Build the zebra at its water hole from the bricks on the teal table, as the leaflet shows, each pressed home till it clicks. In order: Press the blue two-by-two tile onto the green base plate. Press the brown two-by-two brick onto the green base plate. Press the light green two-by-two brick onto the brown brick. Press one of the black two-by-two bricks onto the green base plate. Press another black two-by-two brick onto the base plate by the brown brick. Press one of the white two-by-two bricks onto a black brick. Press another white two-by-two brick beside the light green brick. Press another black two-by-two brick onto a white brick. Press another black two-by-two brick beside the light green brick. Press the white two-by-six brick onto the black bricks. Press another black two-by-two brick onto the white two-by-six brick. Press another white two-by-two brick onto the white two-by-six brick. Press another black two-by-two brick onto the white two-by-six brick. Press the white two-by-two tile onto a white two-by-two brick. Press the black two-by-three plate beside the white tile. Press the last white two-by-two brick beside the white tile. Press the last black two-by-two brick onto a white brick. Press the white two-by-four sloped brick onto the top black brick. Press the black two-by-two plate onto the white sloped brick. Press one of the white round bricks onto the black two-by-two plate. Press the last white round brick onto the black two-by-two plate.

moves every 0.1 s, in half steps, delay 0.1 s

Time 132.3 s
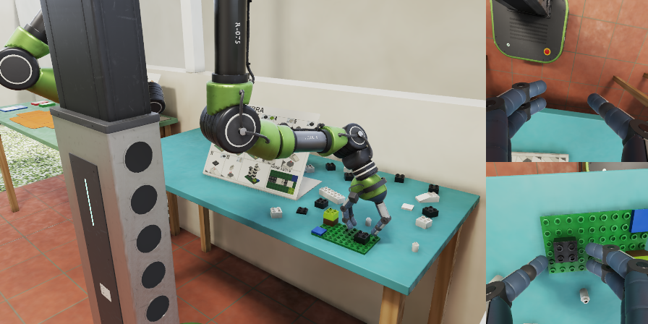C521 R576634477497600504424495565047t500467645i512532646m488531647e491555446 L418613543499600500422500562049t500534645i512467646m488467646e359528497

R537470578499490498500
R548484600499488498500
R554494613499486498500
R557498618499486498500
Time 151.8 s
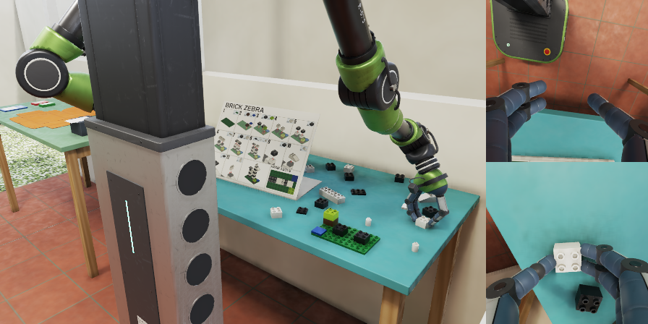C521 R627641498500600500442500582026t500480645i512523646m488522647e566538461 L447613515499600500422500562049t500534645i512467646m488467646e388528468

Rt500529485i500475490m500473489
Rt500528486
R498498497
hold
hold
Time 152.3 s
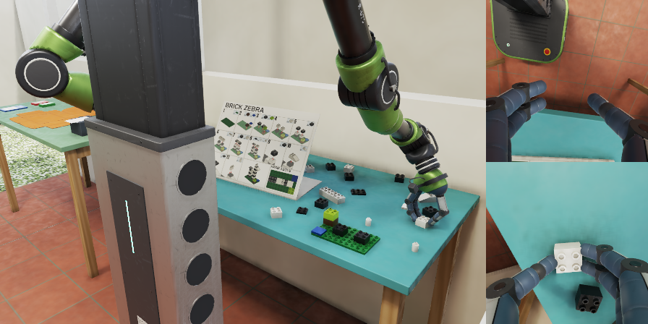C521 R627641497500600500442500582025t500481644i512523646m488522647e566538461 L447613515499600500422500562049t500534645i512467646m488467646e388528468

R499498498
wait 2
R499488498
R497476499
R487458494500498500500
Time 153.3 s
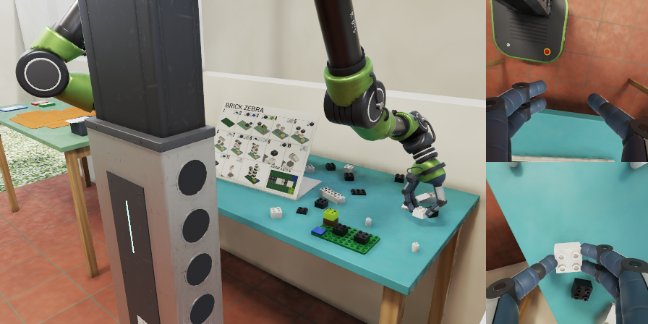C521 R621632495500600500439500580025t500481644i512523646m488522647e557546452 L447613515499600500422500562049t500534645i512467646m488467646e388528468

R385468452504486502500
R384476450502486503500
R382482451502486503500
R382484451502486503500
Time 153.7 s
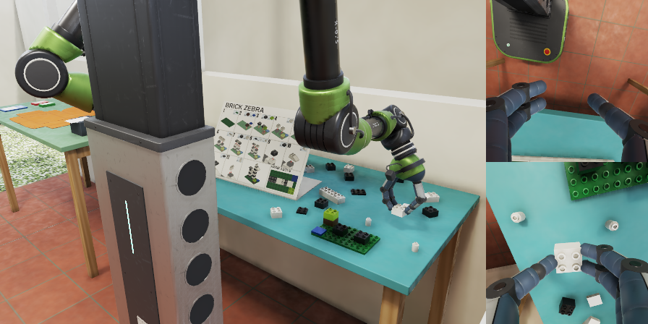C521 R605627488499600502434498575025t500481644i512523646m488522647e539554436 L447613515499600500422500562049t500534645i512467646m488467646e388528468

R384488450502486503500
R393494454502486503500
R406502460501488502500
R434512470501492502500
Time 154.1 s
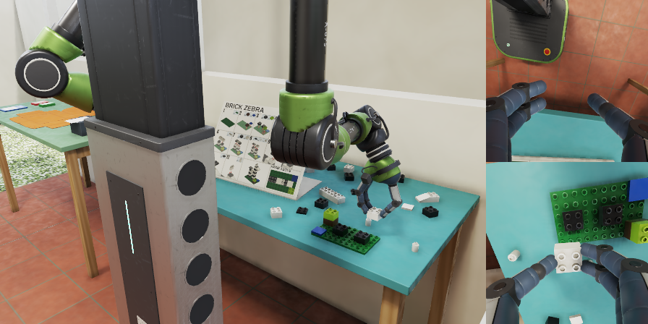C521 R583624479497600503427496569025t500481644i512523646m488522647e527555420 L447613515499600500422500562049t500534645i512467646m488467646e388528468

R459520481
R483518492499498503500
R493510497t500527487i500474489m500473488
hold
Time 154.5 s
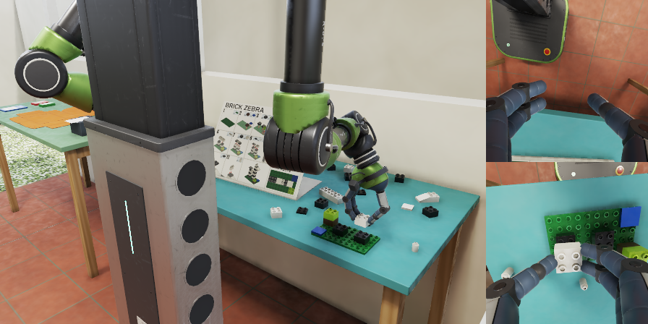C521 R576627476497600503426496567025t500481644i512523646m488522647e523555413 L447613515500600500422500562049t500534645i512467646m488467646e388528468

hold
hold
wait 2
R501500502
hold
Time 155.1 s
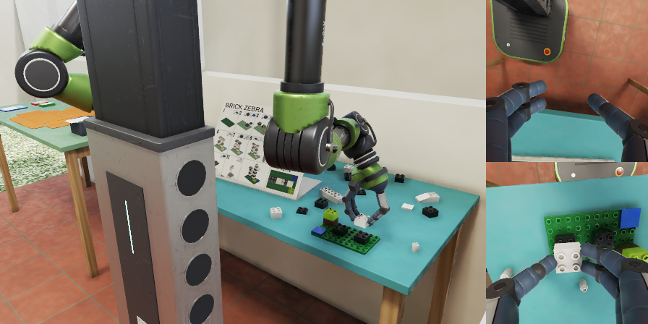C521 R576627476496600503425495567025t500480644i512523646m488522646e523555413 L447613515500600500422500562049t500534645i512467646m488467646e388528468

hold
hold
R503518498500496500500
R503532498502492499500
R503538498
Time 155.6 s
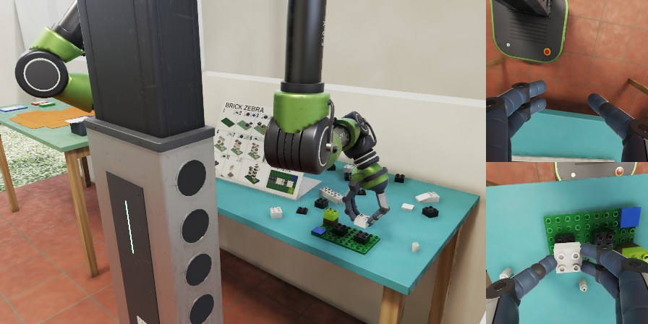C521 R576628476496600503425495566025t500480644i512523646m488522646e523555413 L447613515500600500422500562049t500534645i512467646m488467646e388528468

R502532499
R502524499
R500518500
R500514500
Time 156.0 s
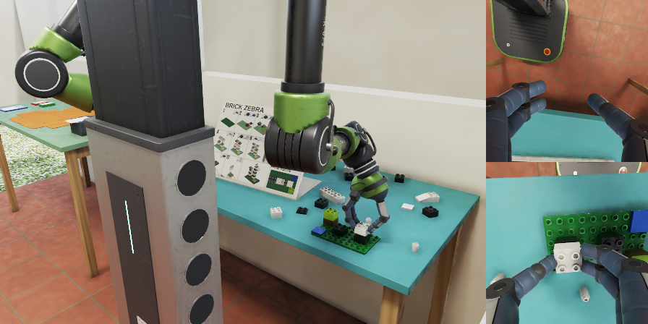C521 R576634476497600503423495564025t500480644i512523646m488522646e523555414 L447613515500600500422500562049t500534645i512467646m488467646e388528468

R500512500
R500514500
R500518500
R500520500
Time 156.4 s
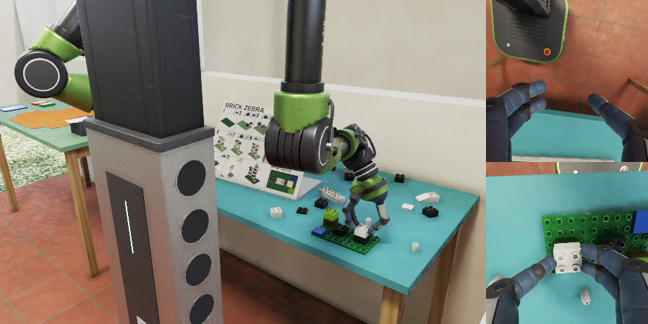C521 R576635476497600503423495564025t500480644i512522646m488522646e523555414 L447613515500600500422500562049t500534645i512467646m488467646e388528468

R502520499
Rt500530485i500476491m500475490
hold
R500510500
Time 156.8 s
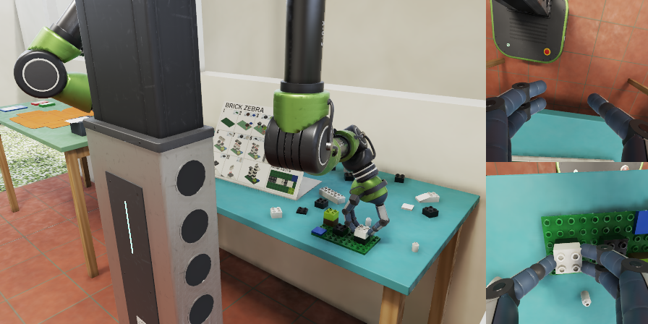C521 R576636476497600504423495564025t500480644i512523645m488522646e524555414 L447613515500600500422500562049t500534645i512467646m488467646e388528468

R500502500
R500500500
hold
hold
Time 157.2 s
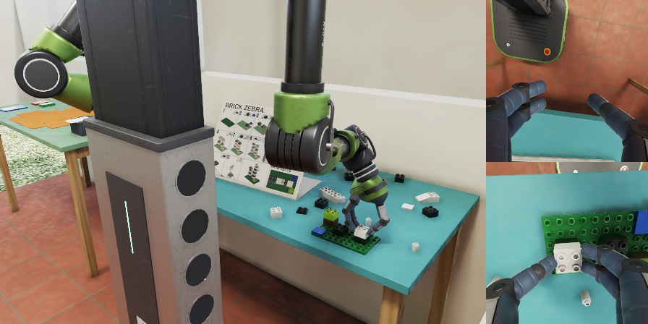C521 R576636476497600504423495564025t500481644i512523646m488522646e523555414 L447613515500600500422500562049t500534645i512467646m488467646e388528468

hold
Rt500515494i500487496m500486496
R500500500t500501500i500499500m500499500
Rt500499500i500501500m500501500
R500498500t500498500i500503500m500503500
R500488500t500497500i500503500m500503500
R500476500t500491500i500508500m500508500
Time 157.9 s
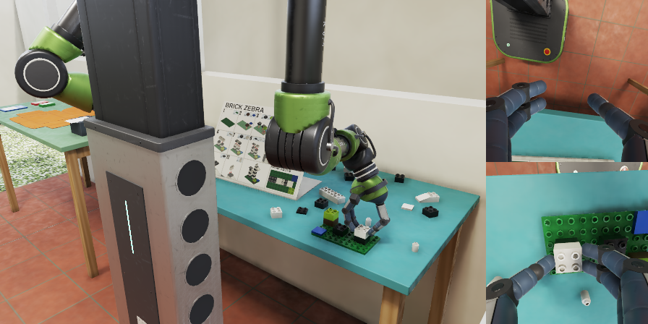C521 R576635476497600503423495564029t500478644i512525646m488524646e523555414 L447613515500600500422500562049t500534645i512467646m488467646e388528468

R500462500t500489501
R497454502500498500500m500506500
R476454518498490501500
R450458536498480501500
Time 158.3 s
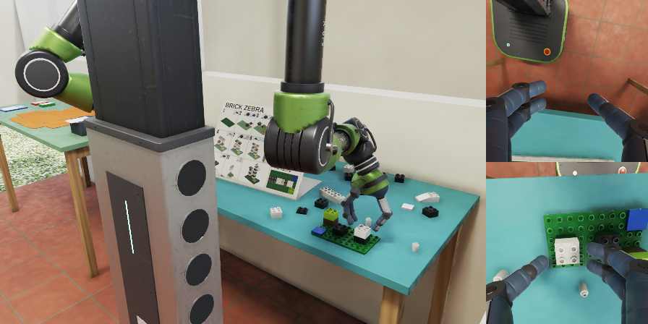C521 R576631476497600504423495564045t500469645i512532646m488531647e523555413 L447613515499600500422500562049t500534645i512467646m488467646e388528468

R419474560497468499500i500500501
R400488574499460498500
R389498583499454498500
R386504585499452498500
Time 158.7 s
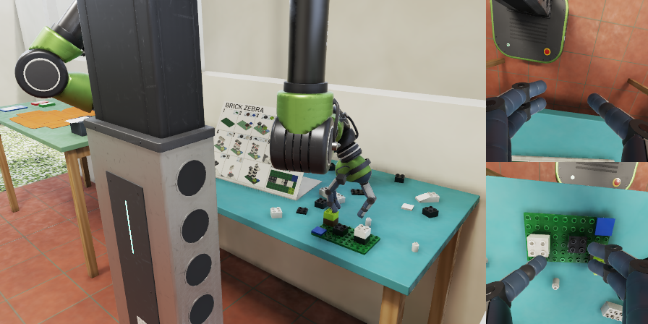C521 R567625483497600502416496554049t500466645i512533646m488533647e525555412 L447613515499600500422500562049t500534645i512467646m488467646e388528468

R387506587500450500500
R386510585500450500500
R386512585500450500500
R386514585500452500500
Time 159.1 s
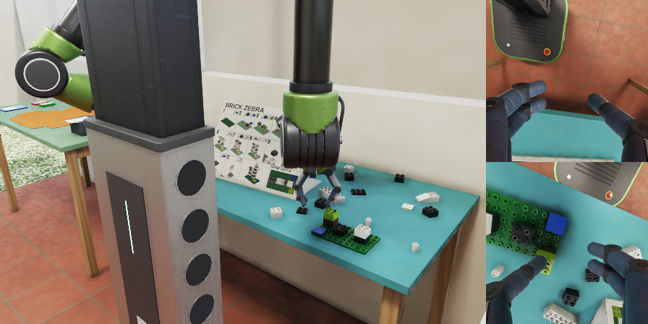C521 R548625498499600500404499528049t500466645i512533647m488533647e528555419 L447613515499600500422500562049t500534645i512467646m488467646e388528468

R393522581502456499500
R404528572502462499500
R431534552500472500500
R458534531501480502500
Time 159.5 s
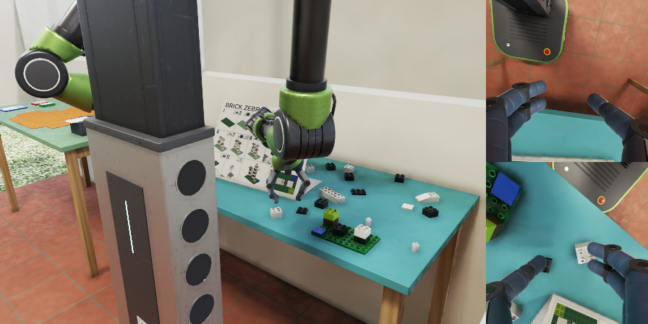C521 R527629513501600500400501498049t500466645i512533647m488533647e526555431 L447613515499600500422500562049t500534645i512467646m488467646e388528468

R482524513
hold
hold
hold
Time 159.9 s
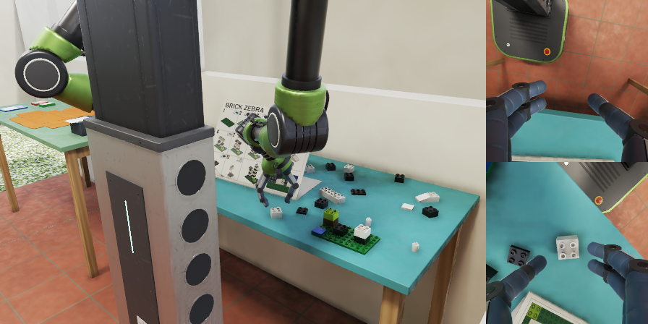C521 R522633518500600500401500489049t500466645i512533647m488533647e525554435 L447613515500600500422500562049t500534645i512467646m488467646e388528468

hold
R501514497t500503501i500495500m500496500
R499528498t500504501m500495500
R501542497t500504500i500494499m500495500
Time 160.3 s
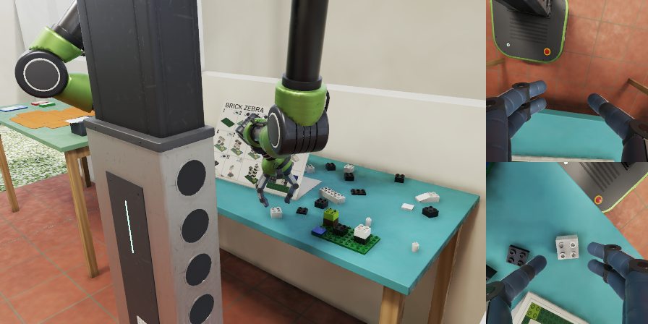C521 R522633518500600500401500489049t500466645i512533647m488533647e525554435 L447613515500600500422500562049t500534645i512467646m488467646e388528468

R500542500t500505500i500494500m500495500
R501532497t500505500i500495500m500495500
Rt500505500i500495500m500495500
Rt500505500i500495500m500495500
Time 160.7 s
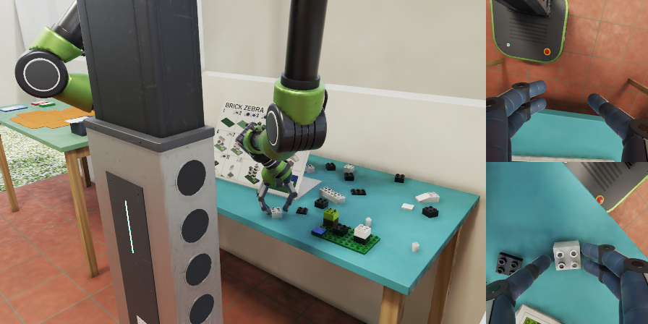C521 R522641517500600500401500489036t500473646i512525647m488526647e524554438 L447613515500600500422500562049t500534645i512467646m488467646e388528468

Rt500505500i500495500m500495500
Rt500502500i500495500m500495500
Rt500506498i500495499m500496499
Rt500519493i500486495m500487496
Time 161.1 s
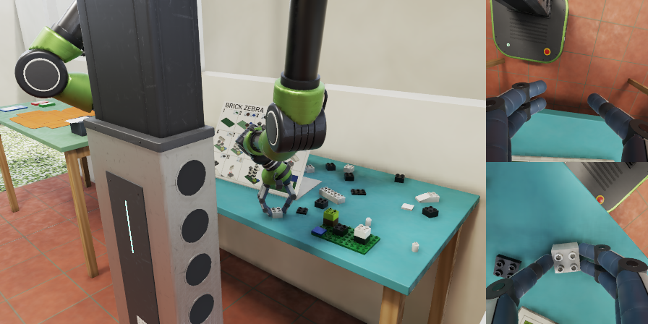C521 R522641517500600500401500489029t500476646i512521647m488522647e524554438 L447613515500600500422500562049t500534645i512467646m488467646e388528468

Rt500530485i500478490m500479491
Rt500531484i500475489m500476490
Rt500531485i500474489m500474489
R500494500t500529486
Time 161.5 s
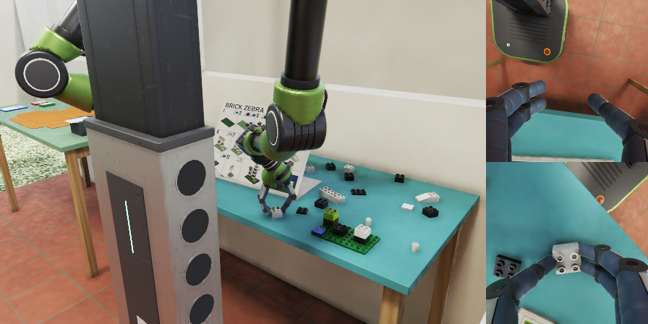C521 R522641517500600500401500489025t500479644i512521647m488522647e524554438 L447613515500600500422500562049t500534645i512467646m488467646e388528468

R500484500i500473488
R507466496500496500500
R518450487500488500500
R537442472498476501500
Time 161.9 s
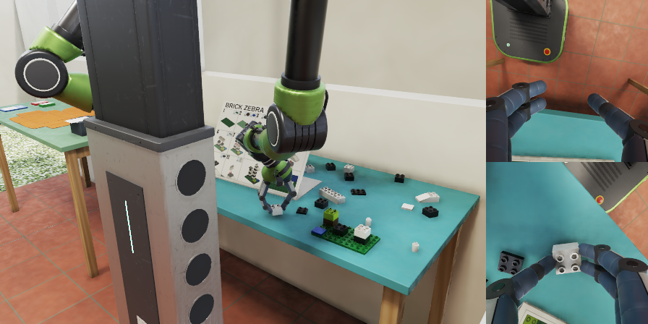C521 R522639517500600500401500489025t500479644i512521647m488521647e525554437 L447613515500600500422500562049t500534645i512467646m488467646e388528468

R561444455499466503500
R579454441499460503500
R589466435499456503500
R591474434501456502500
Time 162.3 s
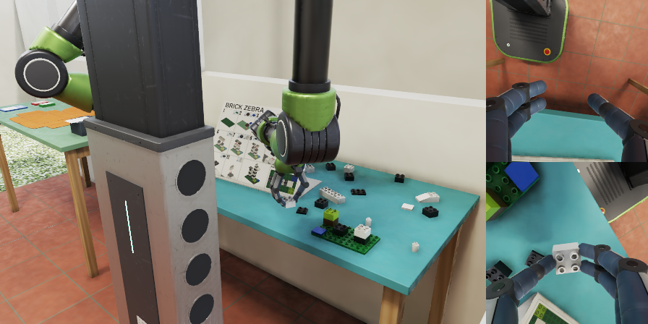C521 R530630511498600499404498472025t500479644i512521647m488521647e528555423 L447613515500600500422500562049t500534645i512467646m488467646e388528468

R591480434500456500500
R591484434500456500500
R592486433498454501500
R592490433498456501500
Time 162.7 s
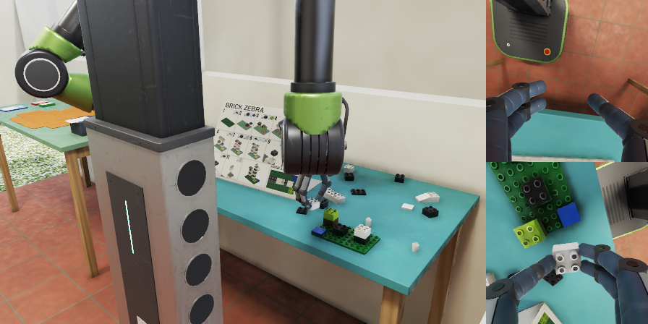C521 R548626499497600498416496445025t500479644i512521647m488521647e527554407 L447613515500600500422500562049t500534645i512467646m488467646e388528468

R587496436500462500500
R571506448500470500500
R549516465499478498500
R528518480499486498500
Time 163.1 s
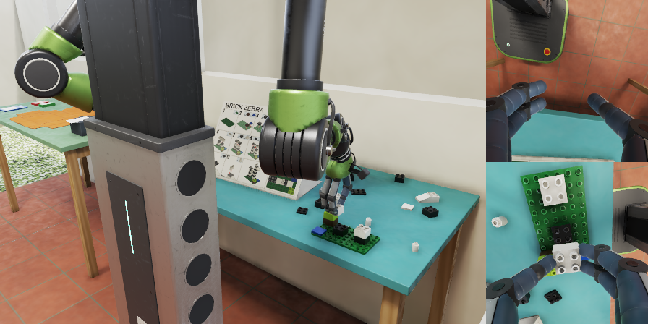C521 R562625489496600497430495429025t500479644i512521647m488521647e519552400 L447613515500600500422500562049t500534645i512467646m488467646e388528468

hold
hold
hold
hold
R501516502498502501500
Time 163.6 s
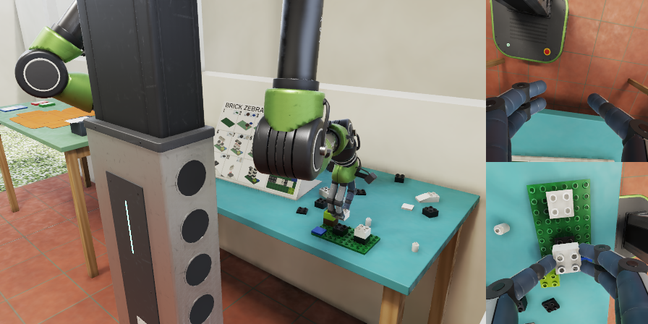C521 R564627487497600496433495426025t500479644i512521647m488521647e517552400 L447613515500600500422500562049t500534645i512467646m488467646e388528468

R501532502
R501538502499502503500
R500532500t500528487m500473488
R500524500
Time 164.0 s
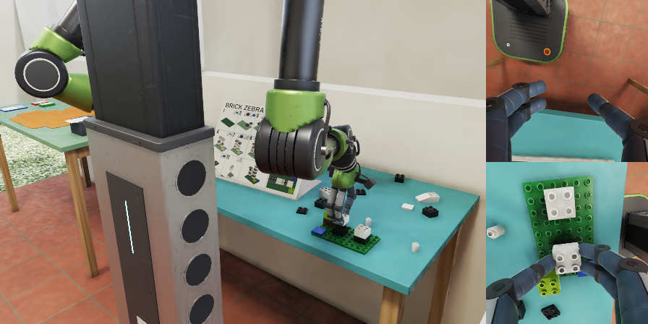C521 R564631487496600496433494426025t500479644i512521647m488521647e518552402 L447613515500600500422500562049t500534645i512467646m488467646e388528468

R500518500
R502514499
R502512499
R502514499
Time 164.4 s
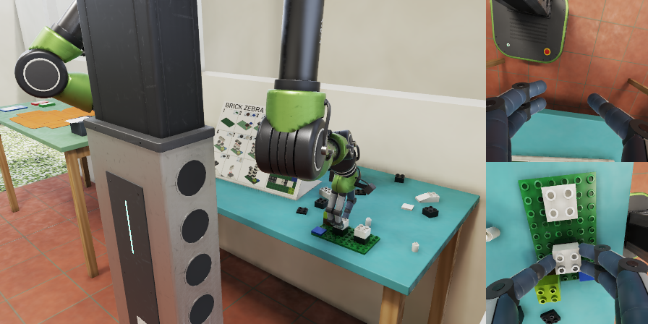C521 R564635487496600496433494426025t500479644i512521647m488521646e519553403 L447613515500600500422500562049t500534645i512467646m488467646e388528468

R500518500
R502520499
R502520499
Rt500529486i500474490m500475490
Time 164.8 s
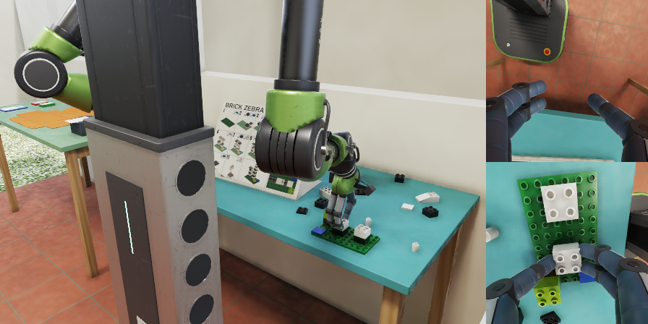C521 R564636487496600496433494426025t500480644i512521646m488522646e519553403 L447613515500600500422500562049t500534645i512467646m488467646e388528468

hold
R501510497
R501502497
R501500497
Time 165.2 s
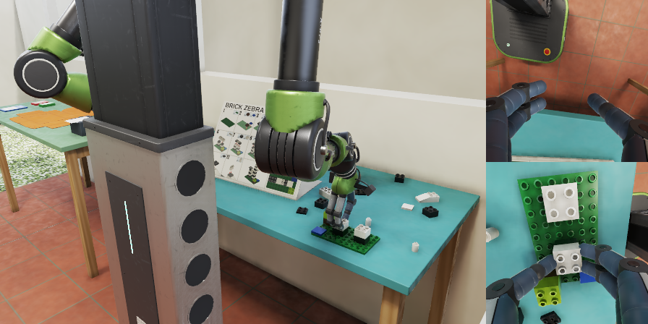C521 R564636487496600496433494426025t500480643i512522646m488522646e519553403 L447613515500600500422500562049t500534645i512467646m488467646e388528468

hold
hold
R499502498
hold
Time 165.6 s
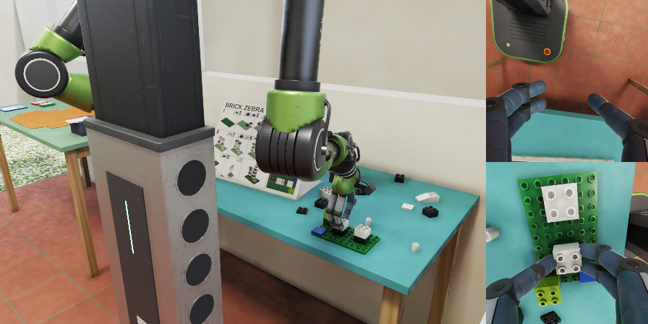C521 R564635487495600496433494426025t500480644i512522647m488522646e519553403 L447613515500600500422500562049t500534645i512467646m488467646e388528468

hold
Rt500515494i500486496m500486496
R500500500t500499500i500499500m500499500
Rt500499500i500501500m500501500
R502498499t500498500i500503500m500503500
R502488499t500497500i500504500m500504500
R502476499t500492501i500509500m500508500
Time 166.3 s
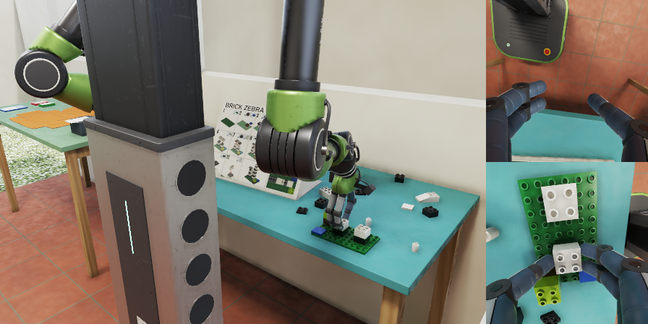C521 R564635487496600496433494426030t500477644i512524647m488525647e519553403 L447613515500600500422500562049t500534645i512467646m488467646e388528468

R500462500t500490501i500509500m500508500
R503454501500502500500t500492501i500506500
R527454509500506500500
R557460519500510500500
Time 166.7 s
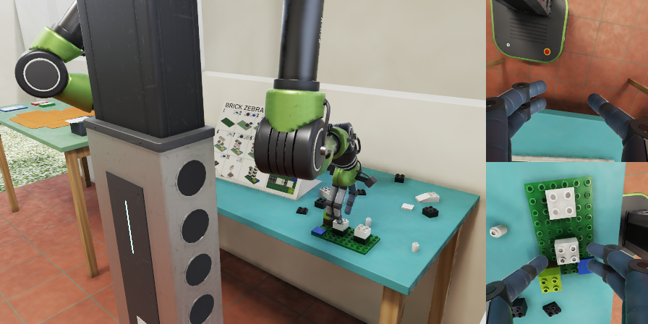C521 R565629487496600496432494427048t500467645i512533647m488532647e518552402 L447613515500600500422500562049t500534645i512467646m488467646e388528468

R593472532502516499500
R616486538501520497500
R629498544501524497500
R633502547501526497500
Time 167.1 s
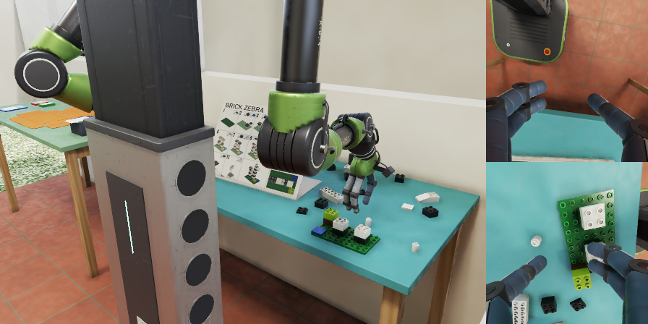C521 R580625493496600497426495433049t500467645i512533647m488533647e520554410 L447613515500600500422500562049t500534645i512467646m488467646e388528468

R632504545501526497500
R632504545502526496500
R632506545501526494500
R632506545501526494500
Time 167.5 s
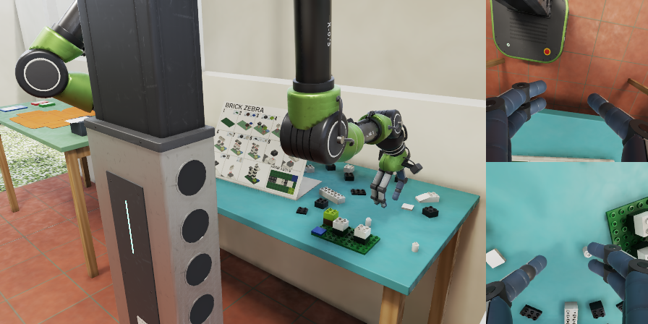C521 R603626501496600498416496446049t500467645i512533647m488533647e532555426 L447613515500600500422500562049t500534645i512467646m488467646e388528468

R632508545501526494500
R631512543501526494500
R621520540502524496500
R605526536502520496500
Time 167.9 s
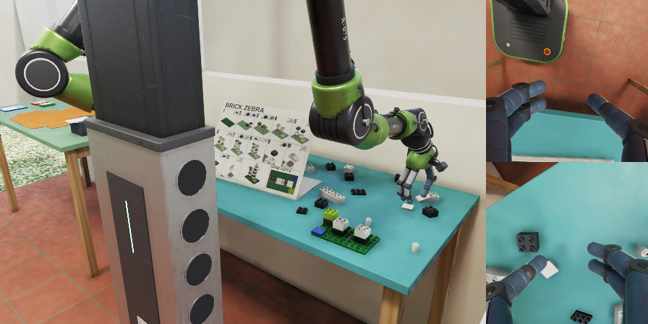C521 R625628509498600499409498459049t500467645i512533647m488533647e548551442 L447613515499600500422500562049t500534645i512467646m488467646e388528468

R574530524501514497500
R545530515501510497500
R518520506
hold
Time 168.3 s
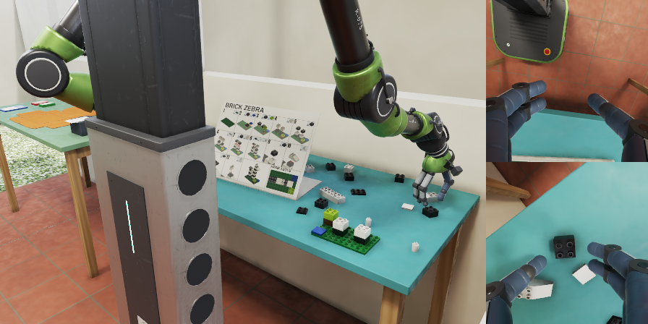C521 R638633513499600500406499467049t500467645i512533647m488533647e562543453 L447613515499600500422500562049t500534645i512467646m488467646e388528468

hold
hold
R499500498
hold
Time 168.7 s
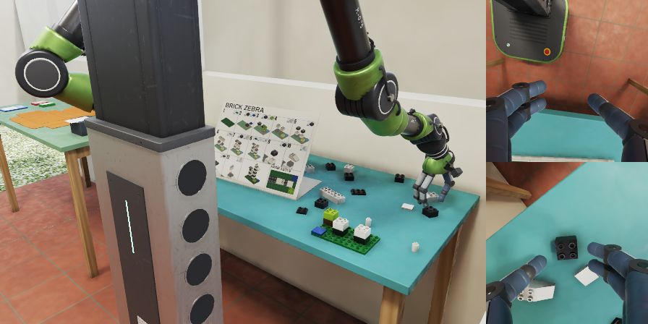C521 R638634513500600500405500468049t500467645i512533647m488533647e564542454 L447613515499600500422500562049t500534645i512467646m488467646e388528468

hold
R499512498t500504501i500494500m500495500
R499526498
R501538497t500505500m500495500
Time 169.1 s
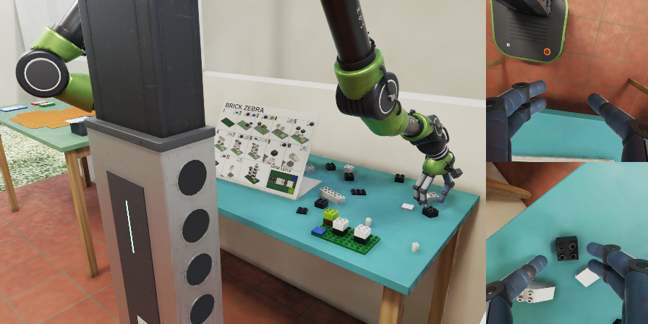C521 R638635513500600500405500468045t500468646i512530647m488531647e564542455 L447613515499600500422500562049t500534645i512467646m488467646e388528468

R502542499t500506500i500494500m500495500
R500530500t500506500i500494500m500495500
Rt500505500i500494500m500495500
Rt500506500i500494500m500495500
